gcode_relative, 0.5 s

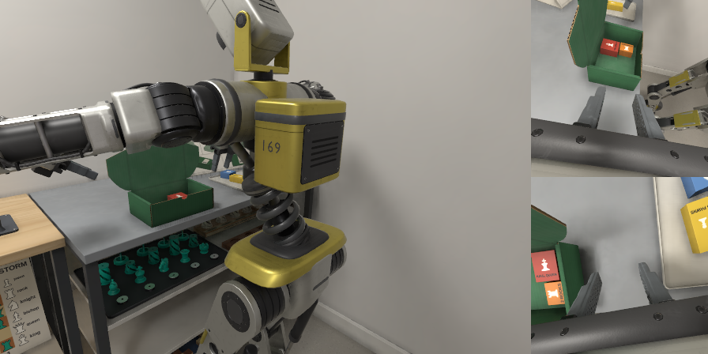R 455 -213 918, 34 3 -94, 9 -100 0, 54. L 438 245 983, 0 -82 -57, -100 0 0, 40. Base. Camera -428 494 1217, 65 -71 -29, -73 -68 3

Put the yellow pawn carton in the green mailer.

T1 G91 G1 X36.5 Y-133.7 Z-14.2 A0.0 B-1.6 C4.6 S53.8
